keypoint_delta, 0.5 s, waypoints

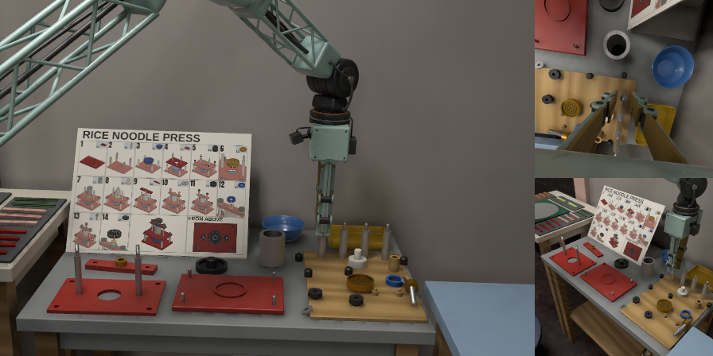R 146 553 1450, 0 100 0, 1 0 100, 34. Camera 1406, 1 30 96, 100 -3 0

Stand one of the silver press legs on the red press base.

R499519499500500501500500501
